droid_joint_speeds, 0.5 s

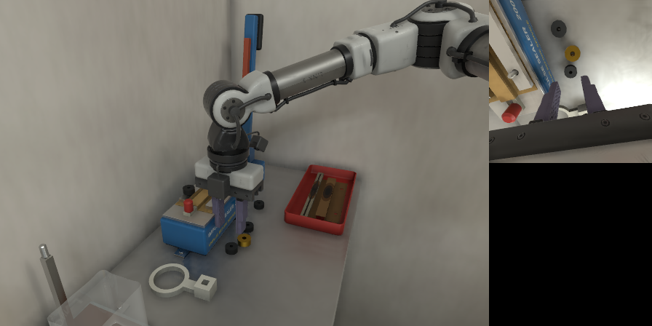R joints 43 101 -103 108 -84 74 135, 712 74 71, 0 0 -100, -95 -31 0, 33. Torso joints 688. Base. Camera 345 405 428, 64 -64 -43, -71 -71 0

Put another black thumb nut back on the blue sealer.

[-0.02, -0.05, -0.07, -0.01, -0.08, -0.06, -0.06, 0.70, 0.000, 0.000, 0.000, 0.000]
